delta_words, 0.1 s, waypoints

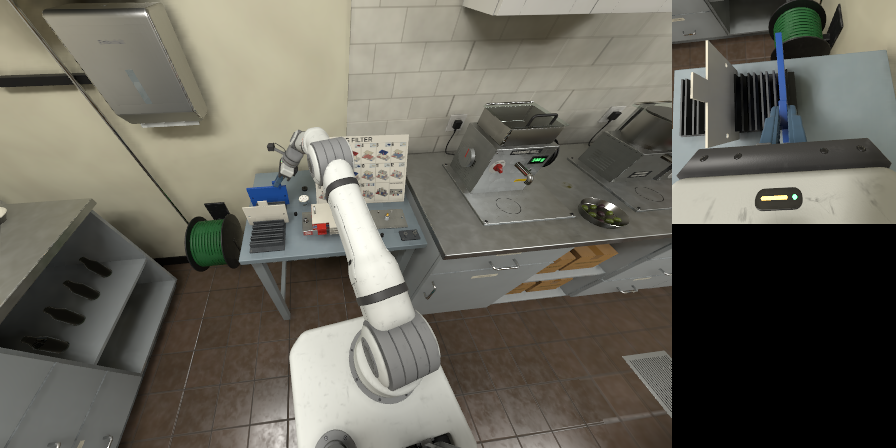R -256 633 753, -57 82 -6, -11 0 99, 10. Base. Camera 1620, 0 77 64, 100 0 0

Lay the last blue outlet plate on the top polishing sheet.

R right 5 up 69 away 1 tipaway 0 close 10 B500500500
